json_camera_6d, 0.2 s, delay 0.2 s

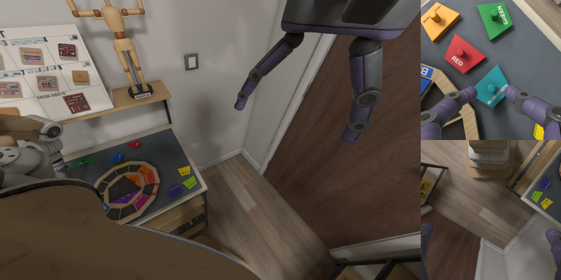R 113 -35 200, 0 70 72, -88 -35 33, 126, tips 0 -74 146, 0 74 147. L -583 236 577, -6 91 41, -99 -12 12, 31, tips 0 24 146, 0 -24 147. Base. Camera 650, 0 -69 -72
{"right": {"position": [0.113, -0.035, 0.200], "rotation": [-0.483, 0.628, -0.610, -0.875, -0.350, 0.334], "gripper": 0.126, "thumb": [0.000, -0.074, 0.146], "index": [0.000, 0.074, 0.147]}, "left": {"position": [-0.583, 0.236, 0.577], "rotation": [-0.160, 0.395, -0.905, -0.985, -0.121, 0.122], "gripper": 0.031, "thumb": [0.000, 0.024, 0.146], "index": [0.000, -0.024, 0.147]}, "base": [0.000, 0.000, 0.000]}

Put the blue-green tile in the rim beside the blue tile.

{"right": {"position": [0.113, -0.035, 0.200], "rotation": [-0.483, 0.628, -0.610, -0.875, -0.350, 0.333], "gripper": 0.126, "thumb": [0.000, -0.074, 0.146], "index": [0.000, 0.074, 0.147]}, "left": {"position": [-0.583, 0.245, 0.584], "rotation": [-0.170, 0.400, -0.901, -0.983, -0.132, 0.127], "gripper": 0.024, "thumb": [0.000, 0.020, 0.146], "index": [0.000, -0.019, 0.147]}, "base": [0.000, 0.000, 0.000]}
